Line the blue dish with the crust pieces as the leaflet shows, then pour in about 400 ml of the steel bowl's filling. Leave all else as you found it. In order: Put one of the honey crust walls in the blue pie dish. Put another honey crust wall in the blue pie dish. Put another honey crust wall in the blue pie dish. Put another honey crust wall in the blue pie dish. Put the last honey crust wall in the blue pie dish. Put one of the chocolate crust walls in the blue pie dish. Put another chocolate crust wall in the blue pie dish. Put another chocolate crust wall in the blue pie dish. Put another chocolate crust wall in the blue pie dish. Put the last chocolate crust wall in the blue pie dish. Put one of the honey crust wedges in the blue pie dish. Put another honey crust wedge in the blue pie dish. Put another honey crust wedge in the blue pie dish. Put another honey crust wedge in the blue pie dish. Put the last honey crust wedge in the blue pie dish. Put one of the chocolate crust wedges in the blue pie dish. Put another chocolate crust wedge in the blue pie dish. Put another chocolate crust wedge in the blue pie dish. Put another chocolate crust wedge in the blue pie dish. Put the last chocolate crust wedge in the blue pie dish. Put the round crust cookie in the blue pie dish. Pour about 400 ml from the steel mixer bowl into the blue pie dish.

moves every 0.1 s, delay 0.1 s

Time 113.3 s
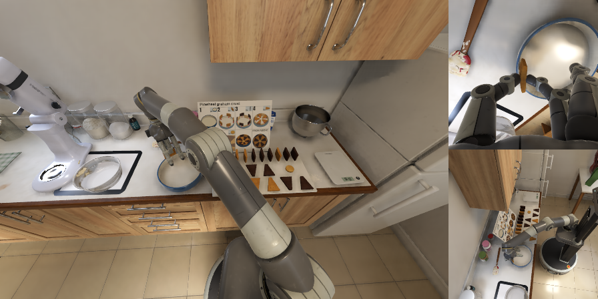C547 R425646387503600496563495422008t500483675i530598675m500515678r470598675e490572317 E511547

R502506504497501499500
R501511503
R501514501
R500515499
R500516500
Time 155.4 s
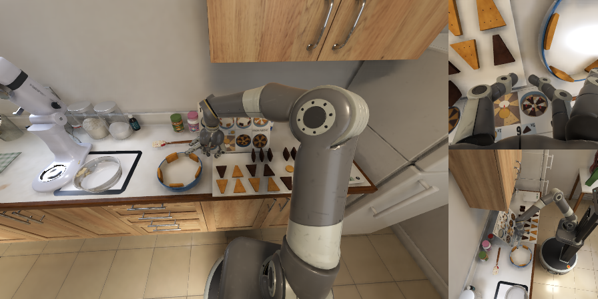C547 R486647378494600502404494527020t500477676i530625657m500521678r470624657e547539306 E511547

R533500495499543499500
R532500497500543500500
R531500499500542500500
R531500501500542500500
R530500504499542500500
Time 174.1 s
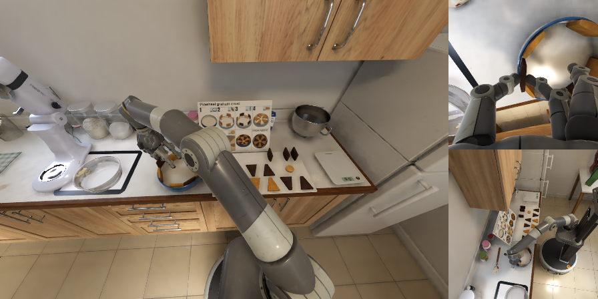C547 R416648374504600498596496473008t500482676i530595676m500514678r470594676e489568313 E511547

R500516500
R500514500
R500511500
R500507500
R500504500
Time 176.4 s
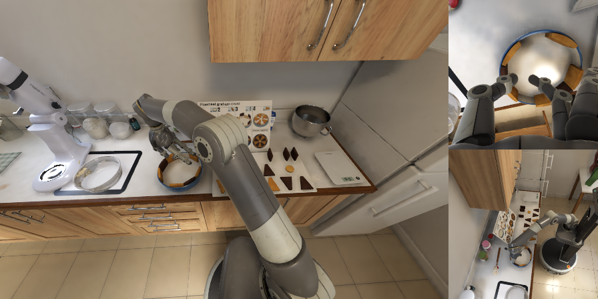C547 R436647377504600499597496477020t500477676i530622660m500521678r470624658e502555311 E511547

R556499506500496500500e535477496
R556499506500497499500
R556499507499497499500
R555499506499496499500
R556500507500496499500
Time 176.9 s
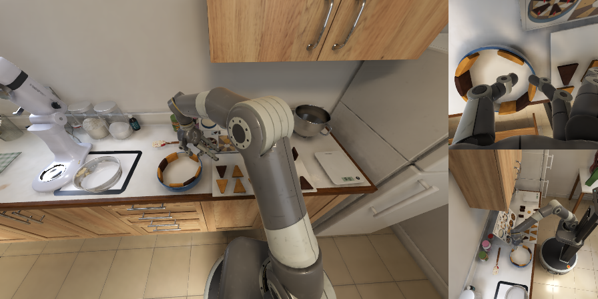C547 R464646380504600499598496483020t500477676i530623659m500521678r470624657e517545308 E511547

R557500507500497499500
R556500506500497500500
R555500506500497500500
R556499507500496499500
R556499507499496499500
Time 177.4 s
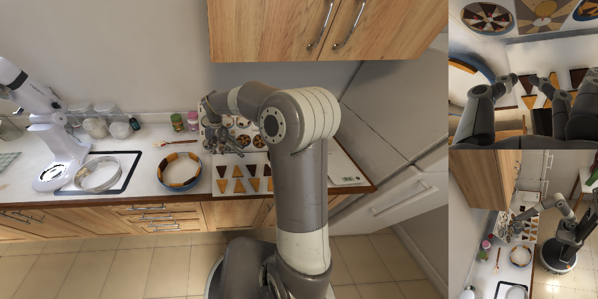C547 R496646384504600500599496490020t500477676i530623659m500521678r470624657e530538303 E511547

R556500506499497499500
R556500507500497500500e522496497
R555500506500497500500e522497498
R556500507500497499500
R556500507500496499500
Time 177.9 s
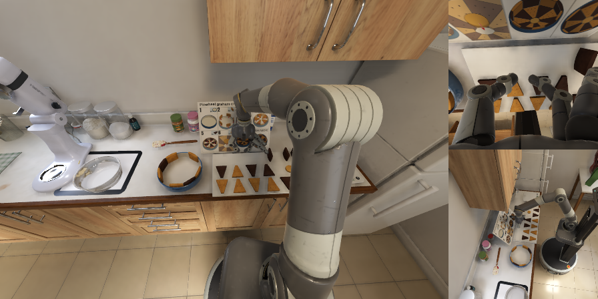C547 R527647388504600500600496497020t500477676i530623659m500521678r470624657e542535301 E511547

R556500506500496500500
R555500506500497500500
R553500506500497499500
R545500506500497499500
R533500504
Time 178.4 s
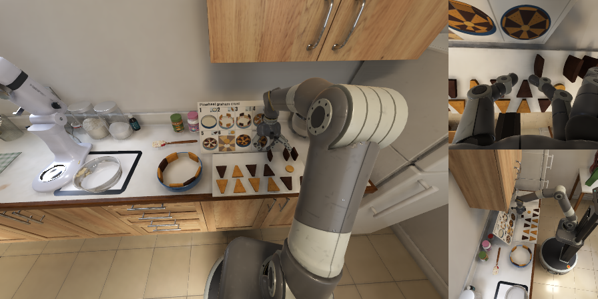C547 R557647391505600500600495504020t500477676i530623659m500521678r470624657e551536301 E511547

R521501502501499500500
R511502501
R504502500
hold
hold
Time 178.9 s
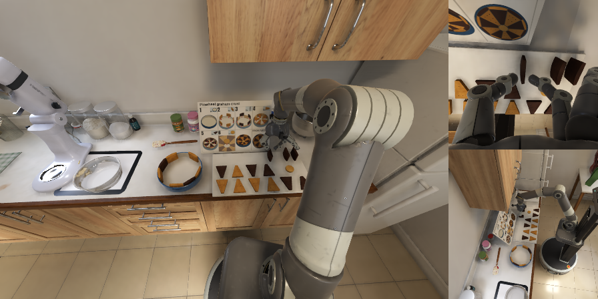C547 R565647392505600501600495506020t500477676i530623659m500521678r470624657e555537302 E511547

R500500500
hold
R500503500
R500506500
R500511500
R500514500
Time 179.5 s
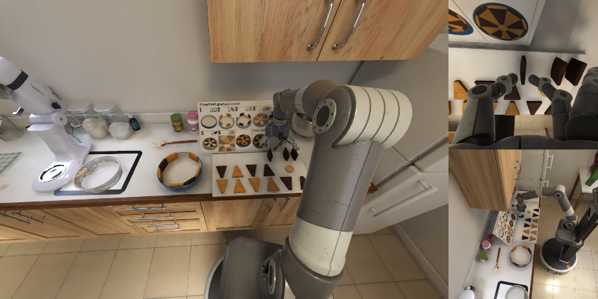C547 R565649392505600501600495506020t500477676i530623659m500521678r470624657e555537303 E511547

R500514499
R500510499
R500507500
R500504500
hold
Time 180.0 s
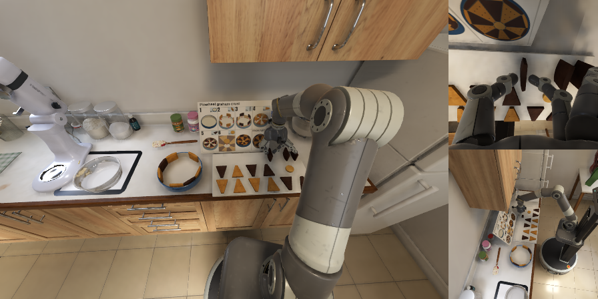C547 R566655392505600501600495506020t500477676i530623659m500521678r470624657e555539305 E511547

hold
hold
hold
Rt500504500i500502498m500496500
R500500500m500495500
Rt500505500m500495500
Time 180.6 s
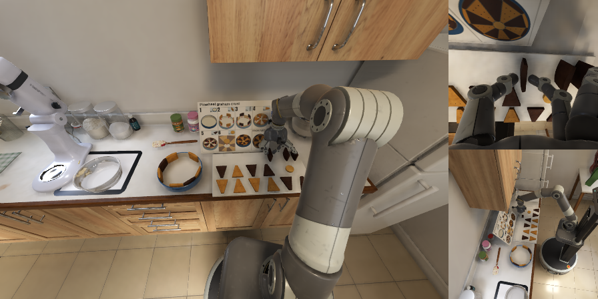C547 R565655392505600501600495506017t500479676i530623659m500519678r470624657e555539305 E511547

Rt500505500m500495500
Rt500501500m500498499
Rt500503499i500501499m500494498r500498502
Rt500505498i500497502m500489496r500494505
Rt500507497i500493506m500488495r500493506
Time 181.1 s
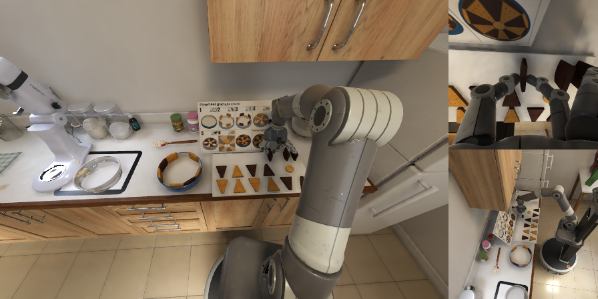C547 R565656392505600501600495506010t500482676i530621660m500515678r470624658e555539305 E511547

R500498500t500508497i500492506r500492506
R500489500i500494504m500489496r500492506
R499477500i500495503r500492506
R494465498i500493504r500492505
R486461495499498500500i500492505r500492505
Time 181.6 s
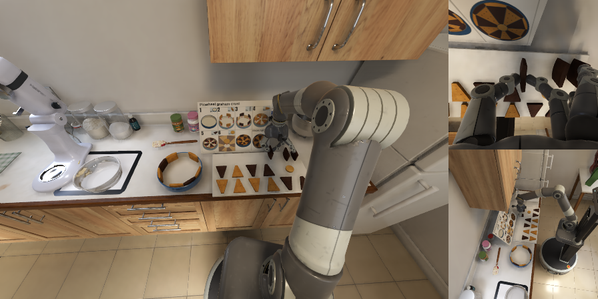C547 R565649392505600501600495506008t500483675i530610669m500514678r470612667e555538303 E511547

R469474489499494499500i500492505r500492505
R453491484500491500500i500493504r500492505
R446499482500489500500i500496502r500492504
R446500482499489500500r500493504
R447500482499490500500i500498501r500494503e490495490
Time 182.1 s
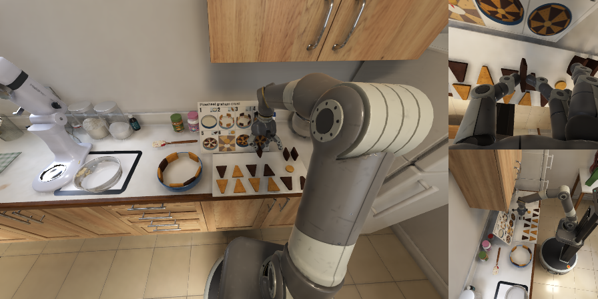C547 R543639385505600502598495520008t500483675i530600675m500514678r470599674e548532294 E511547

R447500482500490500500e491496490
R447500481500489500500
R446500481499489501500
R446500482499490501500
R447500482500490500500
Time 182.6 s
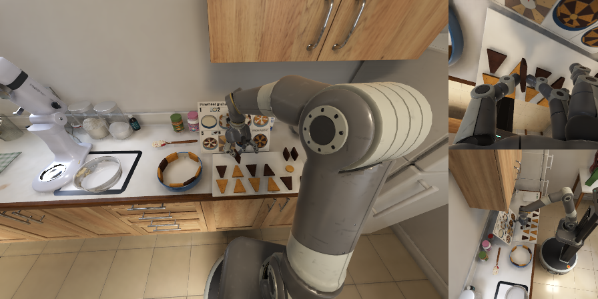C547 R513639374505600502592495540008t500483675i530598675m500514678r470595676e542530289 E511547

R447500481500490500500
R447500481500490501500
R447500482500490501500
R446500482500490501500
R447500482500489501500
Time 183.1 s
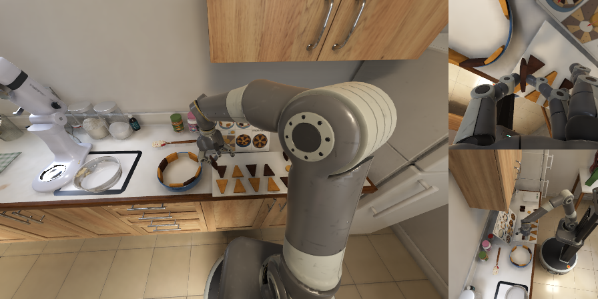C547 R483639364504600503582494557008t500483675i530598675m500514678r470595676e534530288 E511547

R447500482500489501500
R447500482500490500500
R447500482500490500500
R447500481500490501500
R447500481500490501500
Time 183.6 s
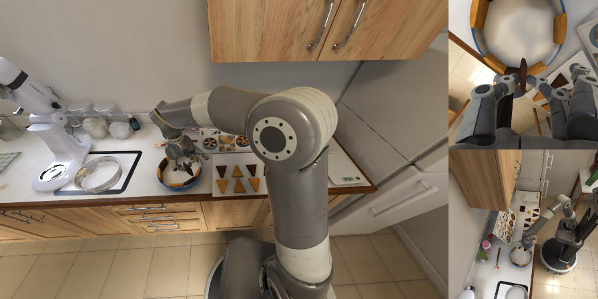C547 R453640354504600504569494572008t500483675i530598675m500514678r470595676e524534293 E511547

R448500482500490501500
R451501484500490501500e477515512
R463503487500492500500
R475506491500495500500
R487507495500498501500
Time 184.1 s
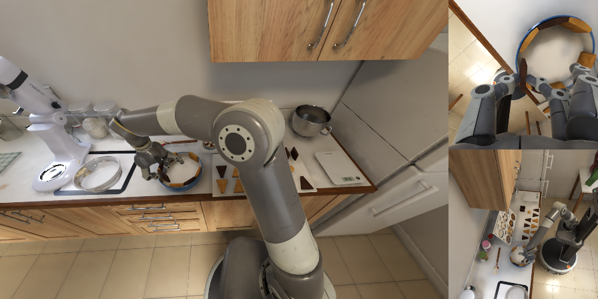C547 R428640345503600504556494583008t500483675i530598675m500514678r470595676e511541299 E511547

R496505499
R500502500
hold
hold
hold
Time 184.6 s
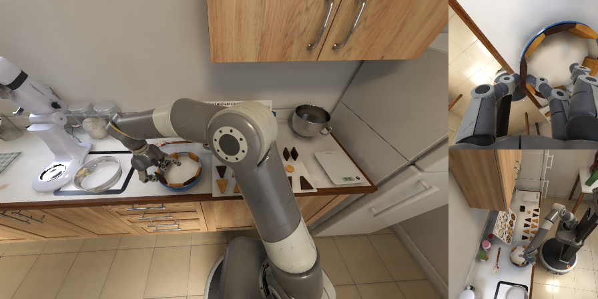C547 R426642344503600504555495583008t500483675i530598675m500514678r470595676e508543300 E511547

hold
R500502500
R500505500501500499500
R500507500
R500507500500500499500
R502506501
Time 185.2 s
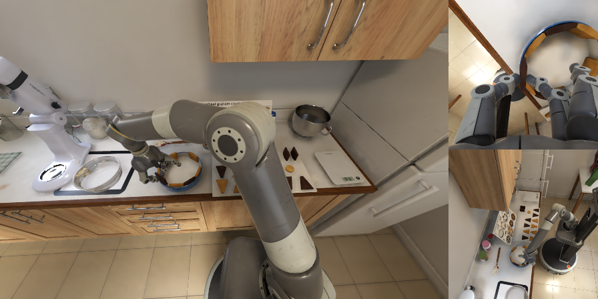C547 R426644344503600505555494583008t500483675i530598675m500514678r470595676e508543300 E511547

R502505503
R502503503
R502504503
R502508502
R501512501
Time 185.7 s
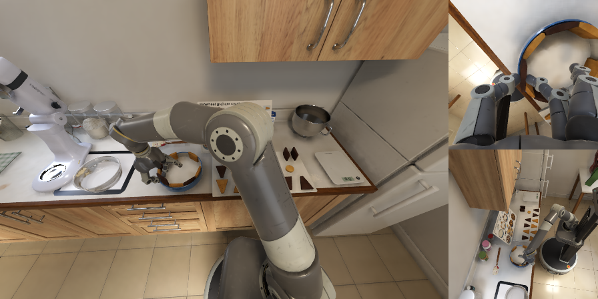C547 R426647346504600505555494583008t500483675i530598675m500514678r470595676e507544301 E511547

R500515500
R500516499
R500514498
R499510499
R499506499
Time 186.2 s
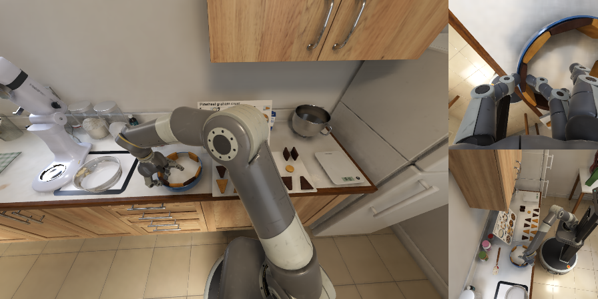C547 R427655345504600505555494583008t500483675i530598675m500514678r470595676e506547303 E511547

R500504499
hold
hold
R500500500
hold
hold
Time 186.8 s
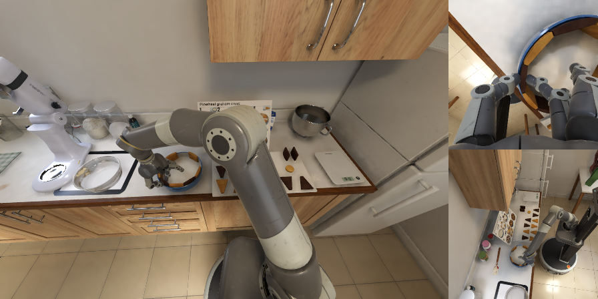C547 R426657345504600505555494583008t500483675i530598675m500515678r470595676e505547304 E511547

hold
Rt500504499m500493498
Rt500501500m500499500
Rt500499500m500501500
Rt500497500m500502500
Rt500496500m500503500
Rt500496500m500503500
Rt500498500
Rt500498500i500513492m500503500r500514492
Ri500519488r500517491
Ri500520487r500517490
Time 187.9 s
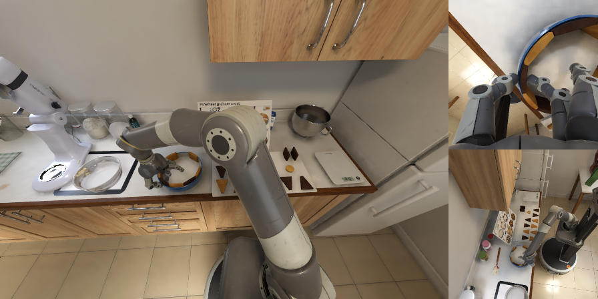C547 R426657345504600505555494583018t500478676i530600674m500520678r470597675e505547304 E511547

R500496500t500499500i500514489r500516489
R501487500i500508493r500512490
R506479501500501500500i500504496r500509492
R517476504500503500500i500503497r500504496
R531480509500505500500i500506495r500503497
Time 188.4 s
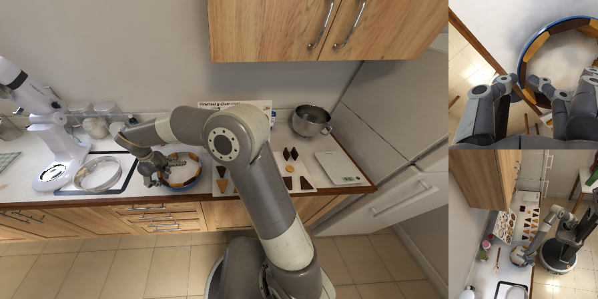C547 R427652346504600505555494583021t500477676i530619662m500521679r470620662e507545302 E511547

R545489514500507500500r500503497
R554497516500509500500i500505496
R557500516499509500500i500503497r500503497
R556499517499509500500r500504497
R556499517500509499500
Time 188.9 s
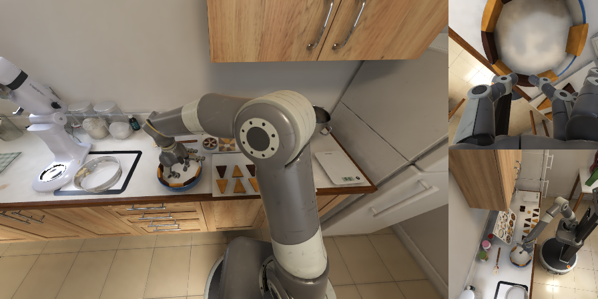C547 R452647353504600504566494575021t500477676i530623658m500521679r470617664e521536296 E511547

R556500516500509499500
R555500516500509500500r500505496
R555500517500509500500r500505496
R556500517500510499500
R556500516499510499500
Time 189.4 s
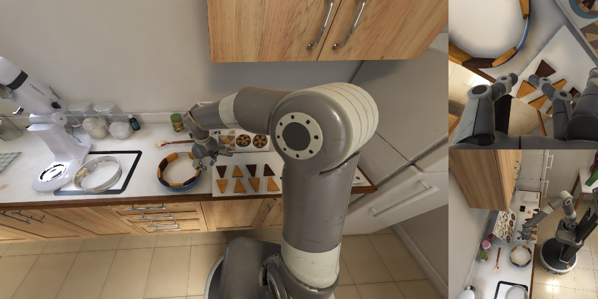C547 R483646362504600504579494562021t500477676i530625657m500521679r470622659e533531290 E511547

R556499517500509500500r500502498
R556500517500509500500
R555500516500509499500
R555500516500509499500r500503497e516501503
R556499516500509500500
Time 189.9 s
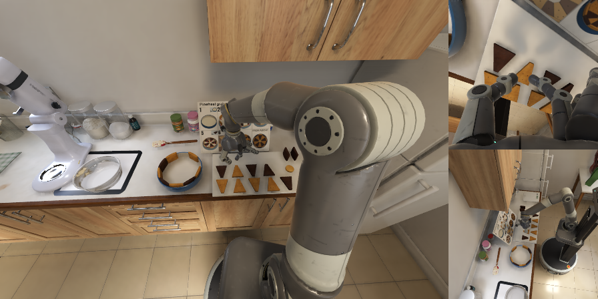C547 R514646371505600502588495546021t500477676i530625657m500521679r470623659e541530289 E511547

R557500517500509500500
R555500517500509499500
R554500517500509499500
R556500516500509500500
R557500516500510500500
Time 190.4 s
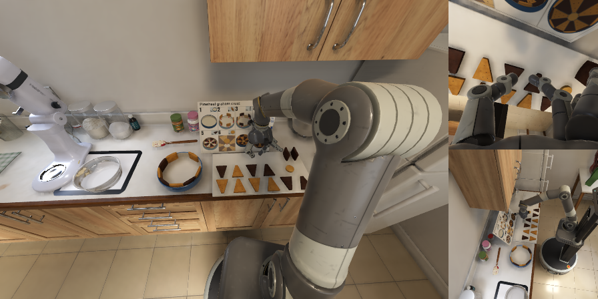C547 R546646381505600501595495530021t500477676i530625657m500521679r470622659e549531293 E511547

R556500517501510499500
R554500516501509499500
R553500515500508500500
R549500514500508500500
R538501511501506499500
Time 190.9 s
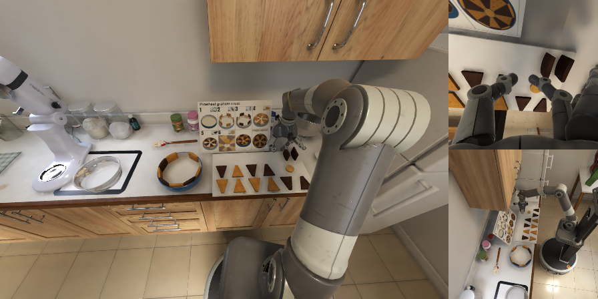C547 R577646390505600500599495513021t500477676i530625657m500521679r470622659e558537301 E511547

R525501508501504499500
R512502504
R505502502
hold
R500500500500501500500
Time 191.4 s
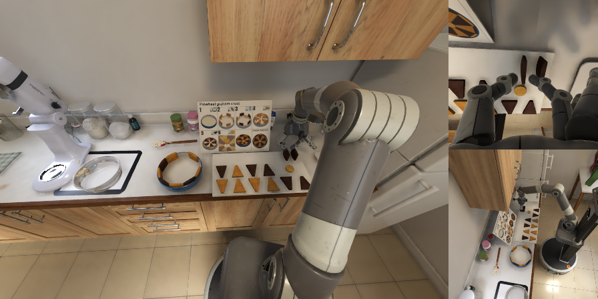C547 R589647394505600500600495506021t500477676i530625657m500521679r470622659e563540305 E511547

hold
hold
R500504499
R500509499
R501513499
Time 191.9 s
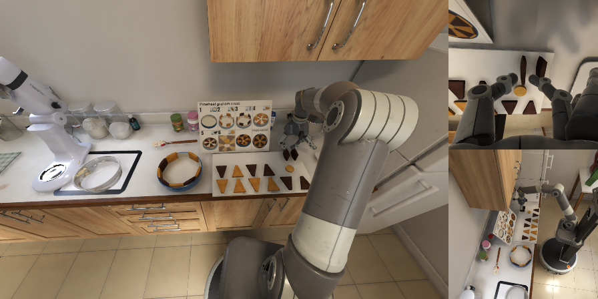C547 R589648394505600500600495505021t500477676i530625657m500521679r470622659e563540305 E511547

R501514500
R500512500
R500509500
R500505499
R500502500
